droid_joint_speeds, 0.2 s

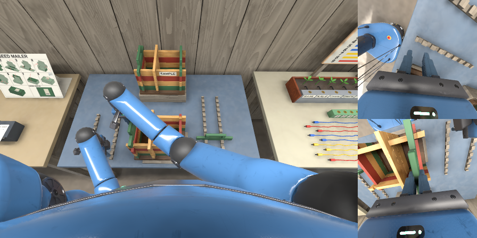R joints -50 38 67 0 -106 53, 443 224 287, 0 -1 -100, 4 100 -1, 13. L joints 32 -6 100 0 -93 -107, 346 386 117, 0 0 -100, 96 27 0, 29. Torso joints 840. Base. Head 0 62. Camera 95 2 967, 47 0 -88, 0 -100 0

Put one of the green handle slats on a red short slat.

[-0.06, 0.10, -0.30, 0.01, 0.19, -0.09, 1.00, 0.00, 0.00, -0.01, 0.00, 0.00, 0.00, 0.70, 0.000, 0.000, 0.000, 0.00, 0.00, 0.00]
